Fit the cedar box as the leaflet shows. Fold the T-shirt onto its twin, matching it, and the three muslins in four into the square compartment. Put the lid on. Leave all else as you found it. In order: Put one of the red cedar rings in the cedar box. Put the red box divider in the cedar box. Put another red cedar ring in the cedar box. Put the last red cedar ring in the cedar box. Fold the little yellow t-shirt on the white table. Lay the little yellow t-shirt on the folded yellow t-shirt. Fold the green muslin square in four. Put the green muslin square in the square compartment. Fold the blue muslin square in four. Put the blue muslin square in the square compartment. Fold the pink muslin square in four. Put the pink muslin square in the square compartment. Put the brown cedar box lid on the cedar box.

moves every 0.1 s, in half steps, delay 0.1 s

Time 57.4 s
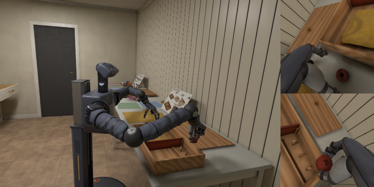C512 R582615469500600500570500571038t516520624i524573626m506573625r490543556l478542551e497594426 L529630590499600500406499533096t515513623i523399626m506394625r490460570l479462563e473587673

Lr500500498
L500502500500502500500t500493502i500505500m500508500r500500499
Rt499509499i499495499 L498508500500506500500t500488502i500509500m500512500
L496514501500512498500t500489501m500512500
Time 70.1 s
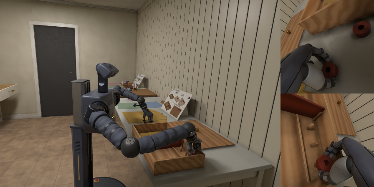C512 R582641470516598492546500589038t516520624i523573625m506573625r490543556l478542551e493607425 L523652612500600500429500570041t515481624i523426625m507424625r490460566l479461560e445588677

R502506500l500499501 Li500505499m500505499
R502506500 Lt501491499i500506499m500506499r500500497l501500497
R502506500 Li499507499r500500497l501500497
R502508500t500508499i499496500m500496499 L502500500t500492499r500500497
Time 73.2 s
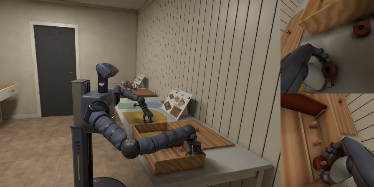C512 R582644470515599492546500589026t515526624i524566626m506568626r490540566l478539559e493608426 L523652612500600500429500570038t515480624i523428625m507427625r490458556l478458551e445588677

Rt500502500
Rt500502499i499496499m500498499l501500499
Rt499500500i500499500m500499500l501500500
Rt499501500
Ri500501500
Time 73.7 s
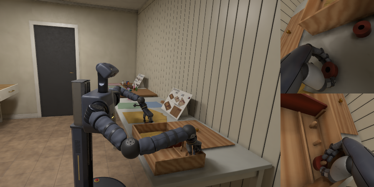C512 R582644470515599492546500589019t515530624i524563626m506563626r490540566l479539560e493608426 L523652612500600500429500570038t515480624i523428625m507427625r490458556l478458551e445588677

hold
R500500500503500504500
R502502500503500508500
R504504499504500509500
R504504499506500511500
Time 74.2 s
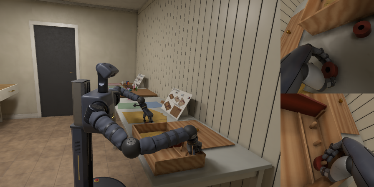C512 R582644469511599494546500589019t515530624i524564625m506563626r490540566l479539560e494608427 L523652612500600500429500570038t515480624i523428625m506427625r490458556l478458551e445588677

R502504500
R502504500503500504500
R500506500
R500508500
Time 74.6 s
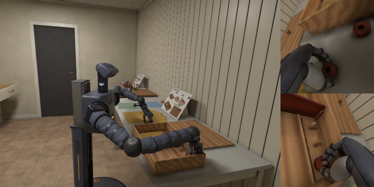C512 R583645470507600497546499589019t515530624i524564625m506563626r490540566l479539560e496608429 L523652612500600500429500570038t515480624i523428625m507427625r490458556l478458551e445588677

R500512500
R500514498
R500516498
R500518500
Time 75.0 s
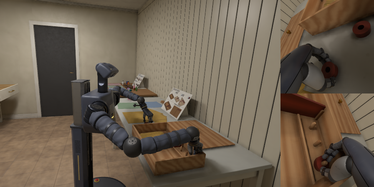C512 R583645470508600497546499589019t515530624i524564625m506563626r490540566l479539559e496608429 L523652612500600500429500570038t515480624i523428625m507427625r490458556l478458551e445588677

R500518500
R502520500l500501501
R502518500l499501501
R502520500
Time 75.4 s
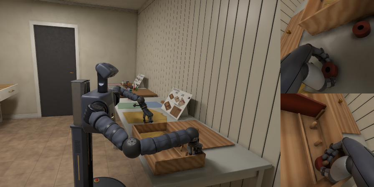C512 R582646470509600498546498589018t515530624i524563625m506563626r490540566l479539559e495609428 L523651612500600500429500570038t515480624i523428625m507427625r490458556l478458551e445588677

hold
R502522500
hold
hold
R502510500l500501502 L504486499
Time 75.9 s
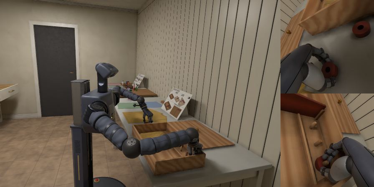C512 R582646470508600499547497588018t515530624i523563625m506563626r490540566l479539559e495609428 L523651612500600500429500570038t515480624i523428625m507427625r490458556l478458551e445588677

R500498500i501501501 L504470499
R500480502i501501501 L502454500
R498458502m500500499 L500440500
R494450503e506470497 L498432500
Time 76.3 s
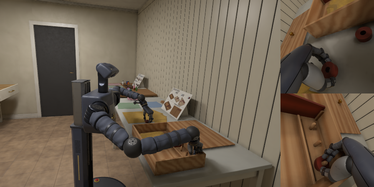C512 R582642470506600498546499589019t515530624i524565626m506564625r490540566l479540561e496607428 L523642612500600500429500570038t515480624i523428625m507427625r490458556l478458551e443588677

R494454501i499499499l500499499 L500432500
R493464497 L503432495
R495470495500502502500 L506434487500502500500
R495476493 L513440469500508500500
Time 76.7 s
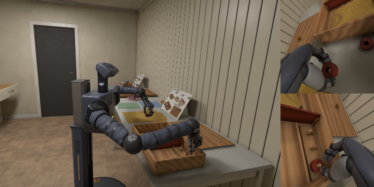C512 R581633470506600497547500588019t515530624i523563625m506564625r490540566l478539560e496602427 L524627611500600500429500570038t515480624i523428625m507427625r490458556l478458551e445588677

R495480495 L523448449500516500500
R495486495500502502500 L532470429500522502500
R497490494 L538490416500524502500
R497490494 L540498409500524500500
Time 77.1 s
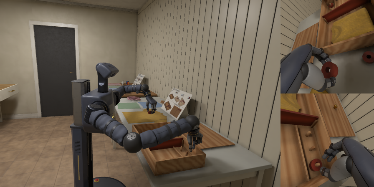C512 R580629468505600497548500588019t515530624i523563625m506564625r490540566l478539560e496601426 L530619596499600500441499580038t515480624i523428625m507427625r490458556l478458551e466586675

R495488495 L539500410500526498500e605484465
R495488495500502502500 L537500410500526498500e600480457
R495488495 L539500410500526500500
R497490494 L540500409498526500500
